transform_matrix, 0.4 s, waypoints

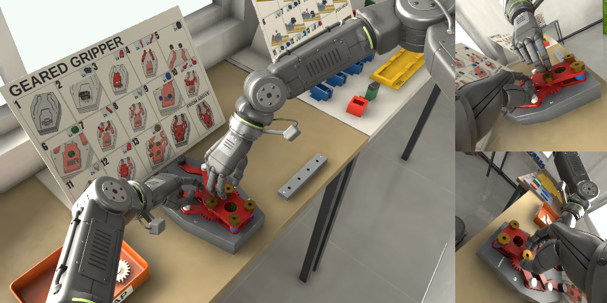R 488 -92 81, 0 1 -100, 16 99 1, 25, tips 13 21 104, 20 58 106, 5 59 105, -8 33 56, -18 32 50. L 539 -16 54, -21 -27 -94, -21 95 -23, 0, tips 28 -65 79, 24 -93 101, 5 -34 54, -8 -31 49, -19 -31 46. Base. Camera 199 316 701, 40 -56 -72, -80 -59 1
right matrix: -0.987 0.159 0.002 0.488 0.159 0.987 0.007 -0.092 0.000 0.007 -1.000 0.081; gripper: 0.025; thumb: 0.013 0.021 0.104; index: 0.020 0.058 0.106; middle: 0.005 0.059 0.105; ring: -0.008 0.033 0.056; little: -0.018 0.032 0.050
left matrix: -0.954 -0.212 -0.210 0.539 -0.151 0.950 -0.273 -0.016 0.257 -0.229 -0.939 0.054; gripper: 0.000; thumb: 0.028 -0.065 0.079; index: 0.024 -0.093 0.101; middle: 0.005 -0.034 0.054; ring: -0.008 -0.031 0.049; little: -0.019 -0.031 0.046
base: 0.000 0.000 0.000

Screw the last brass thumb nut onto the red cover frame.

right matrix: -0.987 0.159 0.001 0.487 0.159 0.987 0.007 -0.092 0.000 0.007 -1.000 0.103; gripper: 0.026; thumb: 0.013 0.021 0.105; ring: -0.008 0.034 0.056; little: -0.018 0.033 0.050
left matrix: -0.955 -0.211 -0.211 0.539 -0.152 0.952 -0.267 -0.016 0.257 -0.222 -0.941 0.053; thumb: 0.028 -0.066 0.080; index: 0.024 -0.092 0.102; ring: -0.008 -0.031 0.050; little: -0.018 -0.031 0.046
